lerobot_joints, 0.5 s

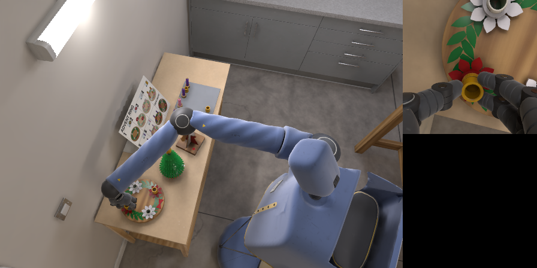R joints 95 -15 -120 65 -63 17 -38, 784 300 75, 1 0 -100, -86 -51 -1, 18, tips 0 -20 175, 15 19 177, -15 21 178. Torso joints 819. Base. Camera 244 424 1576, 25 -42 -87, -85 -52 1
{"j1.pos": 95.5, "j2.pos": -14.8, "j3.pos": -120.3, "j4.pos": 65.0, "j5.pos": -62.7, "j6.pos": 17.0, "j7.pos": -38.1, "grip.pos": 12, "thumb_x.pos": 0.0, "thumb_y.pos": -20.1, "thumb_z.pos": 175.2, "index_x.pos": 15.2, "index_y.pos": 19.5, "index_z.pos": 177.4, "middle_x.pos": -15.2, "middle_y.pos": 21.1, "middle_z.pos": 177.6, "t1.pos": 818.8, "forward.pos": 0.0, "left.pos": 0.0, "turn_left.pos": 0.0}

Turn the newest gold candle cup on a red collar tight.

{"j1.pos": 88.9, "j2.pos": -12.5, "j3.pos": -108.9, "j4.pos": 61.6, "j5.pos": -73.1, "j6.pos": 7.3, "j7.pos": 16.6, "grip.pos": 2, "thumb_x.pos": 0.0, "thumb_y.pos": -12.0, "thumb_z.pos": 172.3, "index_x.pos": 15.2, "index_y.pos": 11.9, "index_z.pos": 175.2, "middle_x.pos": -15.2, "middle_y.pos": 11.5, "middle_z.pos": 174.7, "t1.pos": 819.9, "forward.pos": 0.1, "left.pos": 0.0, "turn_left.pos": 0.0}
